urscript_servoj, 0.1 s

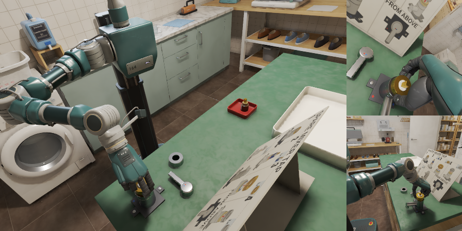R joints 84 62 -88 105 -119 60 -136, 588 -237 93, -1 -2 -100, 100 10 -1, 40, tips 15 17 124, 24 71 125, 6 72 125, -10 43 56, -22 41 51. Torso joints 682. Camera 955 -288 602, -70 36 -62, 54 84 -12
servoj([1.4657, 1.0829, -1.5307, 1.8266, -2.0761, 1.0556, -2.3764])
rq_move(149)
set_thumb([0.015, 0.017, 0.124])
set_index([0.024, 0.071, 0.125])
set_middle([0.006, 0.072, 0.125])
set_ring([-0.010, 0.043, 0.056])
set_little([-0.022, 0.041, 0.051])
set_torso([0.682])

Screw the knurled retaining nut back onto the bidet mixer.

servoj([1.4583, 1.0821, -1.5328, 1.8268, -2.0845, 1.0488, -2.3709])
rq_move(188)
set_thumb([0.018, 0.049, 0.115])
set_index([0.022, 0.055, 0.121])
set_middle([0.006, 0.056, 0.120])
set_little([-0.021, 0.041, 0.052])
